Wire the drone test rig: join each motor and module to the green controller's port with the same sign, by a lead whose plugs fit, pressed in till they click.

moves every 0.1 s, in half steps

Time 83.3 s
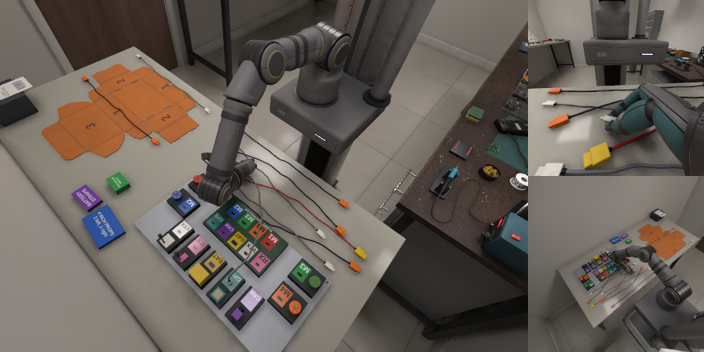C555 R490671379477571567593495537000t509528605i514544606m506537556e503592391

hold
Rt501508498i501494498
Rt499503499i500498499
Rt498499500i500501500
Rt498498500
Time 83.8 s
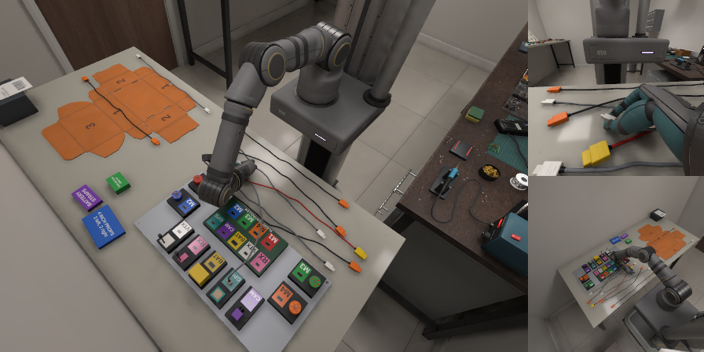C555 R490671378477571567593495537001t512528605i514545606m506537556e503593390

Ri500502500
Rt498497500i499502500
Rt498494500i499508500m500500501
Rt499492499i499511498m500499504
Ri499510496m500500504
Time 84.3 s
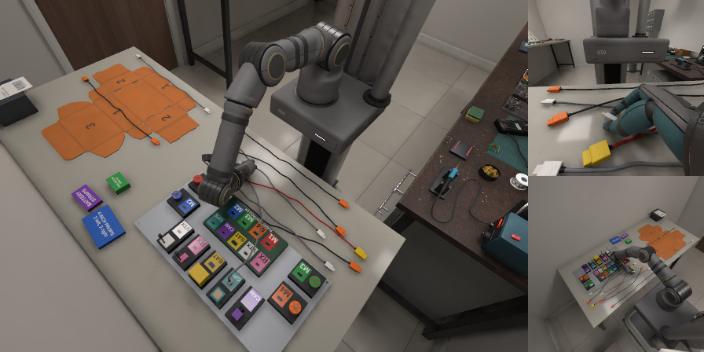C555 R490671378477571567593495537005t513526605i513550606m506537557e503593390

R498502501t499493499i500504499m500500502
Ri500500501m500500502
R499494498
R502484495t498497501i500498501
R505476487t499499501m499500502
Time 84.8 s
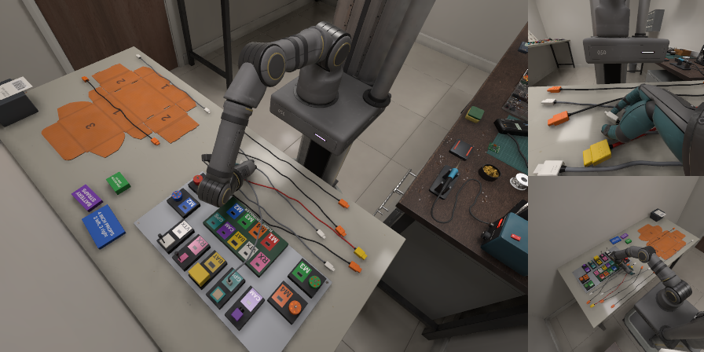C555 R490671378477571567593495537013t512519604i513554605m506537561e503592390

R510470478t500504501
R513472470t501506500
R516476467
R515482469t500503500
R511486476
